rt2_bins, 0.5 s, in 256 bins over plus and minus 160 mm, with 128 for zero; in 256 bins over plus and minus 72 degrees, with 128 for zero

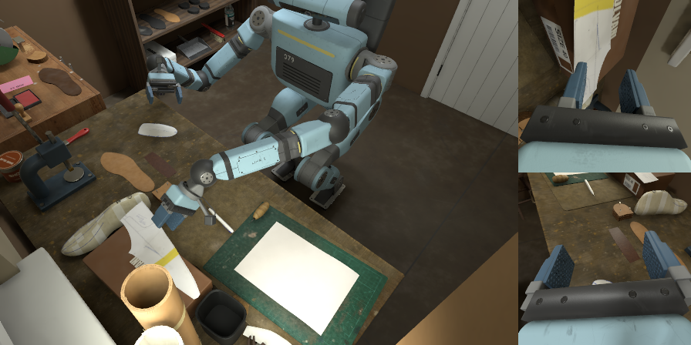R 649 -226 165, 45 86 -23, 88 -38 30, 94. L 972 198 156, 82 -10 -57, 56 -7 82, 45. Camera 1179 749 985, -47 -45 -76, -69 73 0

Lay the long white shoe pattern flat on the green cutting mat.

0 128 128 128 128 128 128 0 120 85 92 128 129 130 124
